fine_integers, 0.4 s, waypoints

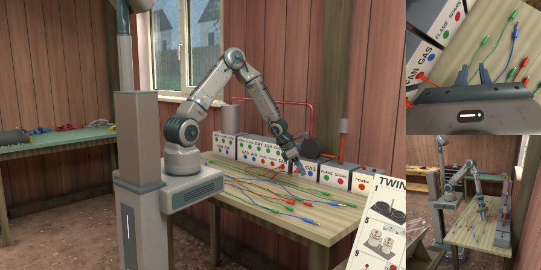R 503 -297 87, 25 -43 -87, -86 -51 0, 26. Base. Camera -765 -891 522, 71 67 -19, 68 -73 -2
50276,-29734,8675,24371,-13952,6466,2583,0,0,0

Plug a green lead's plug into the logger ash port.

51555,-35357,8158,20154,-18293,5504,2583,-7,0,1
